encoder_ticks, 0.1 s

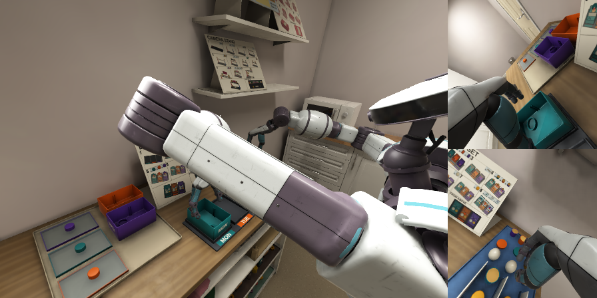R joints 100 70 -65 108 65 -69 36, 751 -391 153, -1 0 -100, 100 5 -1, 17, tips 22 39 153, 34 77 154, 9 77 154. L joints 142 22 -124 104 109 -102 158, 616 112 107, -27 0 -96, 2 -100 -1, 111, tips 21 8 153, 34 -123 155, 9 -124 155. Torso joints 418. Base. Camera 178 551 628, 60 -69 -41, -73 -68 7
3191,2842,1303,3278,2793,1266,2458,17,22,39,153,34,77,154,9,77,154,3666,2295,642,3235,3286,882,3841,111,21,8,153,34,-123,155,9,-124,155,418,0,0,2048

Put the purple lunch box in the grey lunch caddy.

3191,2841,1303,3277,2792,1266,2459,17,22,40,153,33,77,155,9,77,154,3684,2311,640,3242,3244,885,3773,119,22,11,152,34,-128,155,9,-128,155,419,0,0,2048
